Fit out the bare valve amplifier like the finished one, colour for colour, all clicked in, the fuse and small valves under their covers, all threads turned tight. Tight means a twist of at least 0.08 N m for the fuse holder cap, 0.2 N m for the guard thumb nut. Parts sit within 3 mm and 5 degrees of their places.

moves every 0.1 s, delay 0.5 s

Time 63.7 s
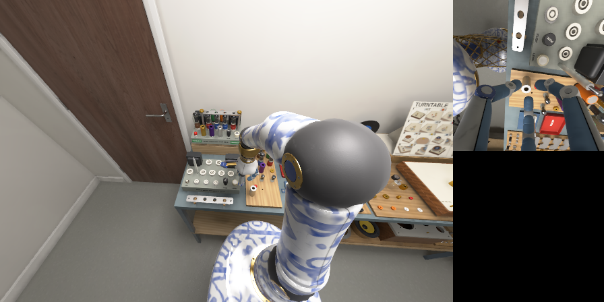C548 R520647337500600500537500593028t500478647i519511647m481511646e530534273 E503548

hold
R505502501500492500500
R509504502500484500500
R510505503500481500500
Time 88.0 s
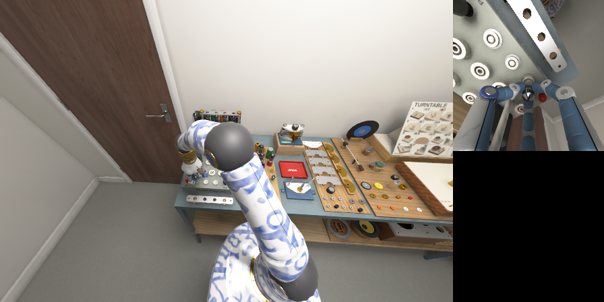C548 R460664348500600501406500465013t500486644i513508645m488507645e502553298 E503548

R500501500
R500498500
R500497500
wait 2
Rt500514493i482489489m518490489
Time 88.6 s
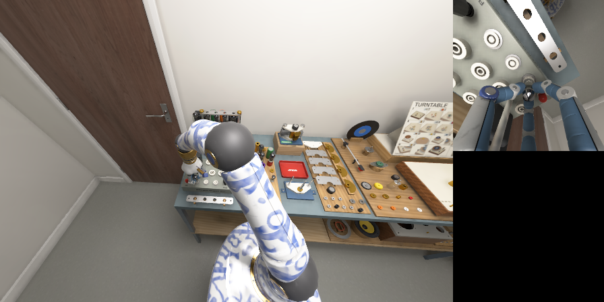C548 R460664347500600500406500465013t500486644i513508644m488507645e502553297 E503548

Rt500501500i499500500m501500500
Rt500499500i501500500m499500500
Rt500499499i501501499m499501499
Rt500499499i501500499m499500499
Rt500499499i500500499
hold
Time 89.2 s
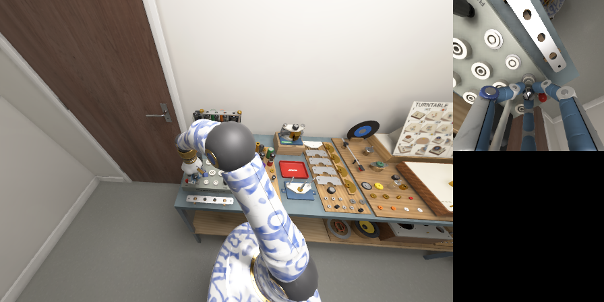C548 R460663347500600500406500465013t500486645i513508645m488507645e503553297 E503548

hold
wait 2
R501490500t500501500
R501479500t500499500i501501500m499501500
R502472499
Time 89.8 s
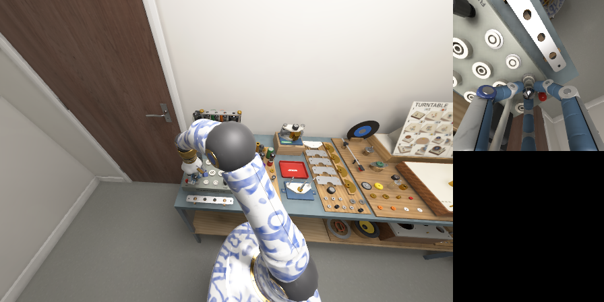C548 R460663347500600500406500465019t500482644i516509645m485509645e503553296 E503548

R505474498500502500500t500497501i502501501m497502501
R517485493500508500500t500497502i503501501m497502501
R530497487500515500500t500496502i503501501m497502501
R537503483499518500500m497501501
R538505482499518500500e514487483
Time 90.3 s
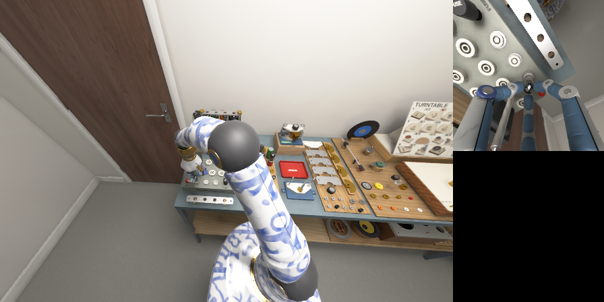C548 R461656347500600500406500465021t500482644i516510645m484509645e505550294 E503548

R538506483500518500500
R538505483500519499500t500499500
R539504486499519499500i501501501
R538505488499518500500
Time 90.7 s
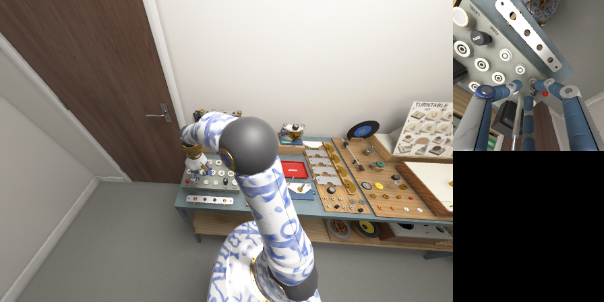C548 R469652343500600501402500479027t500479646i518511646m482511646e510545290 E503548

R538505491500518500500
R538505494500518499500
R537505499500519499500
R536505502499519499500
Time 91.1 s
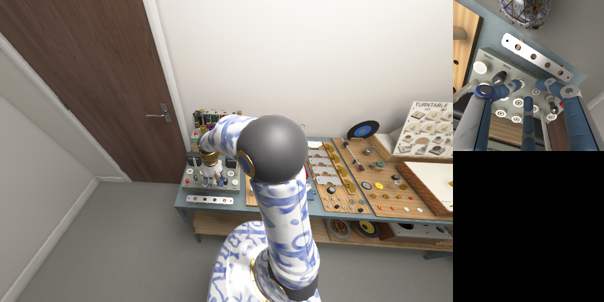C548 R486655337500600500400500507029t500477646i519511646m480511647e516540283 E503548

R536505506500518500500
R537505509500518500500
R536505513500519499500
R535505517500518499500
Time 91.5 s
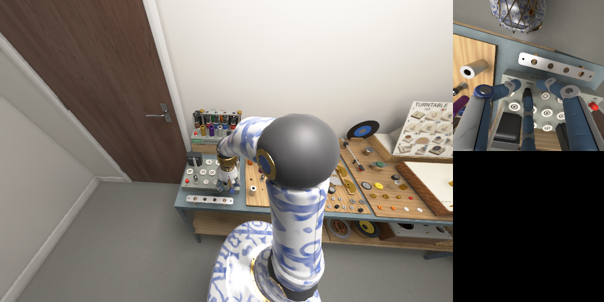C548 R504657334500600500407500536030t500477646i520512647m480511647e524537280 E503548

R535505521500518499500
R535505523500518500500
R535505524500519500500
R534505524500518500500e500510522
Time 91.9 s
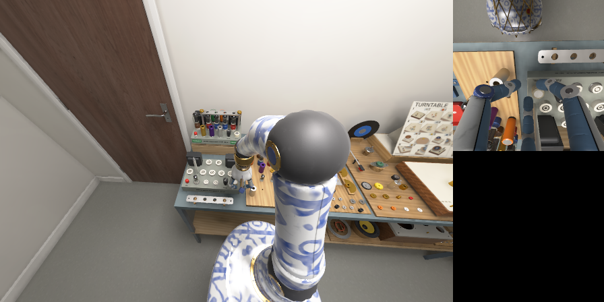C548 R517659337499600500418500557030t500477646i520512647m480511647e527537282 E503548

R534505523501518499500
R532505522501517499500
R523507516501513499500
R513509510500508500500
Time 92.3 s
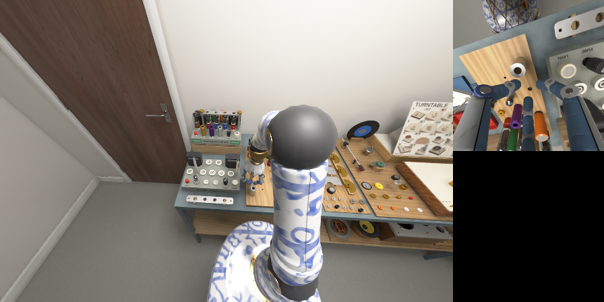C548 R532661346500600499437500577030t500477646i520512647m480511647e528539289 E503548

R506507504
hold
R501501500
hold
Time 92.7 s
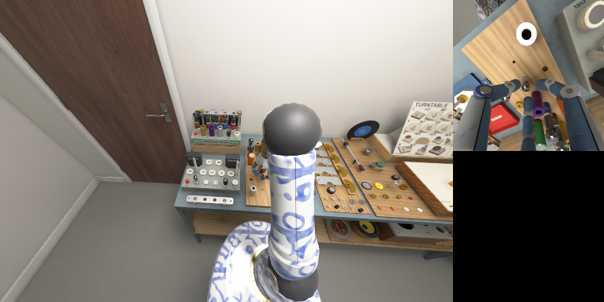C548 R545663356500600500458500591030t500477646i520512647m480511647e529544299 E503548

hold
hold
R500509500
R500518500
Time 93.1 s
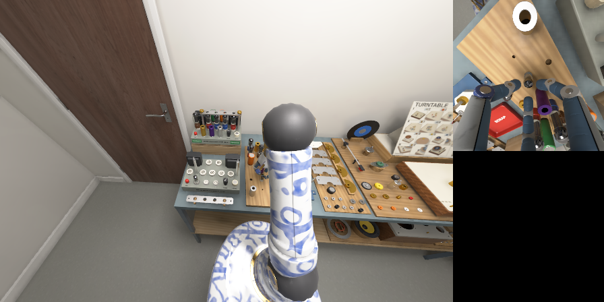C548 R547666358500600499462500593030t500477646i520512647m480511647e529547303 E503548

R501521500
R500517500
R500510500
hold
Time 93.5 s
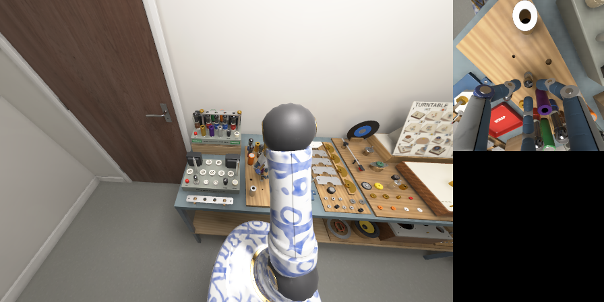C548 R548667358500600500462500593030t500477646i520512647m480511647e529547304 E503548

R500500500
hold
Rt500502500i497498500m503499500
Rt500505500i495497500m505498500
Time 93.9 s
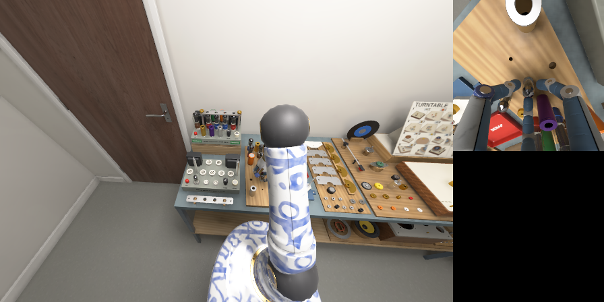C548 R548675358500600499462501593030t500477646i520512647m480511647e530551308 E503548

hold
Rt500505500i495497500m505497500
Rt500505500i495497500m505497500
Rt500505500i495497500m505497500
Rt500501500i497498499m502499499
Rt500511494i484490490m515491491
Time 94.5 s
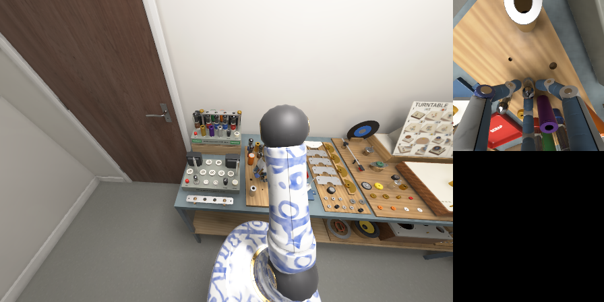C548 R548675358500600500462500593024t500480646i517510647m483510647e530551308 E503548

Rt500522487i472483478m527484479
Rt500529481i465480469m534480470
Ri467480471m533481472
R500500500
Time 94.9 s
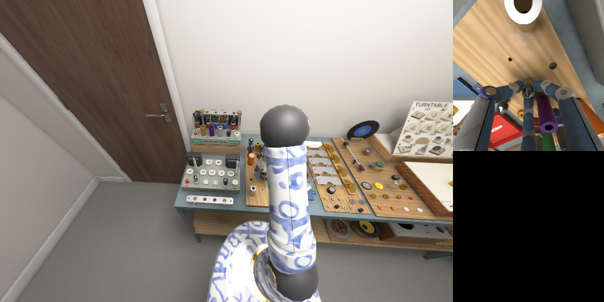C548 R548675358500600500462500593017t500483647i514509648m486508648e530551308 E503548

hold
Rt500527483
hold
R500498500
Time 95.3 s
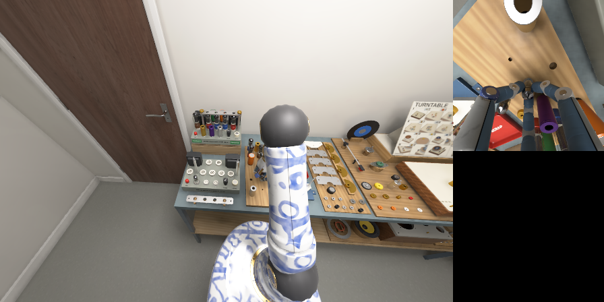C548 R548675358500600500462500593013t500484646i512508646m488507646e530551308 E503548

R500489500
R500477500
R498465499
R494458497500498500500
R481463490500493500500t500528482i472477474m528478474
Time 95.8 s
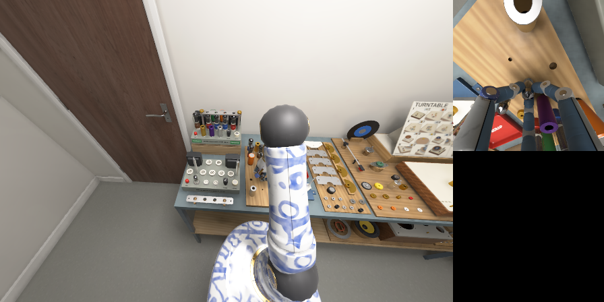C548 R548675358500600500462500593013t500485646i512508646m488508646e530551308 E503548

R468471484500489500500
R459475481500486500500
R458476480499485500500i473476474m527477474
R457478481499485500500
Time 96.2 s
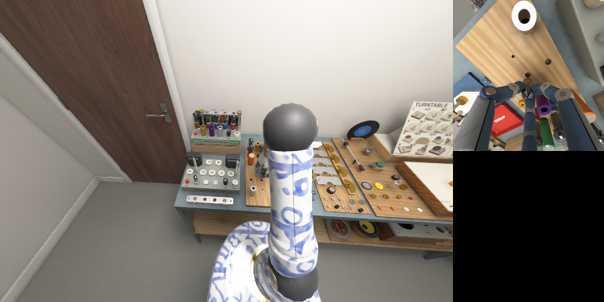C548 R546661358500600500461500592012t500484646i509510645m491509645e530544299 E503548

R456480483499485500500
R454484486500485500500
R452489490500484500500t500529481i474477475m526478475
R450495495499483501500
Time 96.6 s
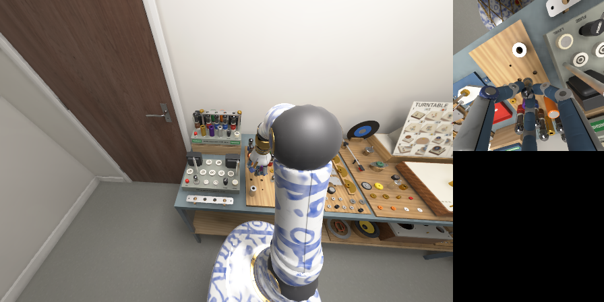C548 R531650350500600500445500583012t500483646i509509645m491509645e529538285 E503548

R449500499499483501500e481505505
R449505503500484500500t500530481i475477476m526478476
R450508506500484500500
R451511509500484501500
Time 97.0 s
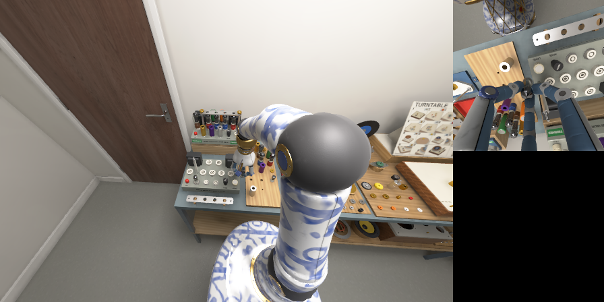C548 R515643344501600501430500571012t500483646i509508645m491508645e529535278 E503548

R453514510500485501500i475476477m525478477
R461519507500487501500
R471525505500491501500
R486526503500495501500
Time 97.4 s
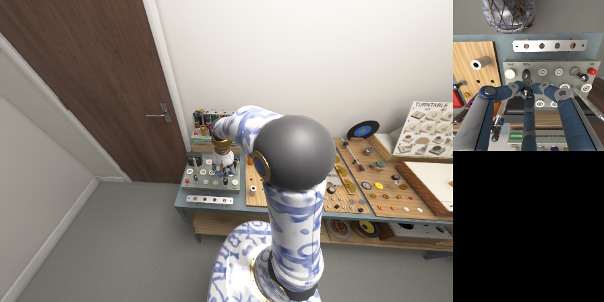C548 R493644343501600500414501552012t500482646i509508645m491508645e522537279 E503548

R496522502t500530480i476476477m524477478
R501513500
R501505500
hold
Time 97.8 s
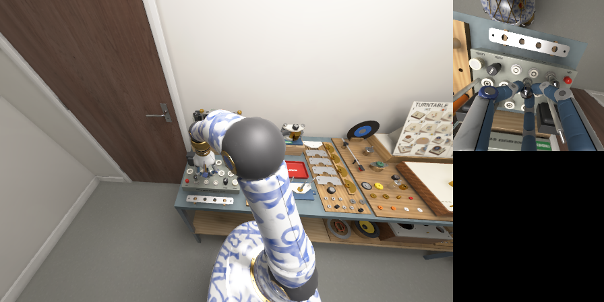C548 R475651346501600499406501533012t500482646i509508645m491507645e511543287 E503548

R500501500t500531480i477477478m523478478
hold
hold
hold
